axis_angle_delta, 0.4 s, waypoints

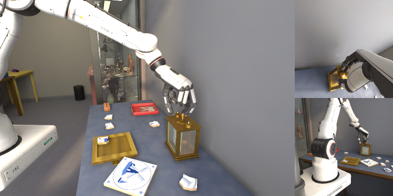R 728 156 158, -1 0 -100, 91 -40 0, 31, tips 20 41 176, 34 92 178, 9 94 178, -14 58 87, -31 55 78. Base. Camera 627 -439 398, -4 95 -30, 100 4 -1

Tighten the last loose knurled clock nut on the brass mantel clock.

position: 0.0 0.0 3.5; gripper: 3.0; thumb: 0.2 0.0 0.0; index: 0.0 0.0 0.0; middle: 0.0 -0.1 0.0; ring: 0.0 0.0 0.3; little: 0.1 0.0 0.6
